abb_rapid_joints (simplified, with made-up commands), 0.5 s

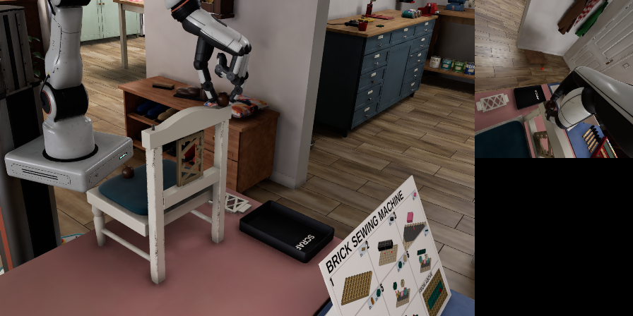R joints 28 12 74 5 84 -80, 635 -175 1146, 1 -1 -100, 92 39 0, 10, tips 21 45 176, 23 90 178, 9 64 89, -15 61 79, -31 59 72. Torso joints 410. Base. Camera 955 -1099 1460, -26 86 -44, 95 31 5
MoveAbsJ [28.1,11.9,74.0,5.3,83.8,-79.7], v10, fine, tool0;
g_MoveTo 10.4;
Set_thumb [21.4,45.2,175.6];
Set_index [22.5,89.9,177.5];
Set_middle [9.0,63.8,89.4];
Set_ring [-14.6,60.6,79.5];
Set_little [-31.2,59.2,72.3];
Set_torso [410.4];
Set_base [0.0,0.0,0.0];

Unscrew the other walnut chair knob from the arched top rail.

MoveAbsJ [28.0,12.1,73.8,5.0,84.2,-79.5], v10, fine, tool0;
g_MoveTo 17.2;
Set_thumb [21.4,40.5,175.6];
Set_index [22.5,94.0,177.5];
Set_middle [9.0,62.8,94.4];
Set_ring [-14.6,59.5,83.1];
Set_little [-30.5,58.1,75.9];
Set_base [-0.1,0.0,0.0];
